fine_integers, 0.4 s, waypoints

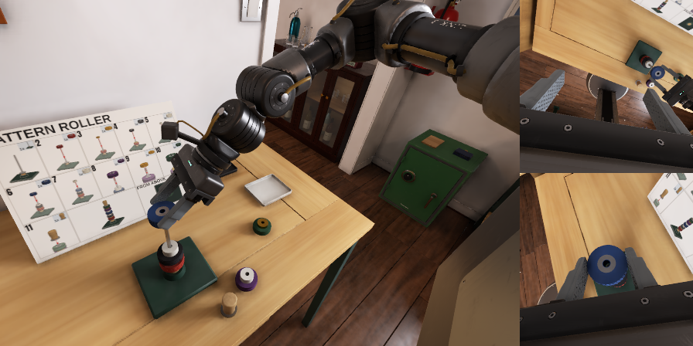R 519 -65 223, 24 66 -71, 94 -35 0, 51. L 571 158 513, 0 0 -100, 0 -100 0, 110. Camera 205 89 582, 45 -64 -62, -76 -64 11
51900,-6456,22279,-20985,-14610,-8642,5142,57084,15786,51306,-31414,-14,23,11000

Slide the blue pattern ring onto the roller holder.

51991,-6397,21242,-20990,-14615,-8644,4146,57082,15794,51306,-31416,-22,23,11000
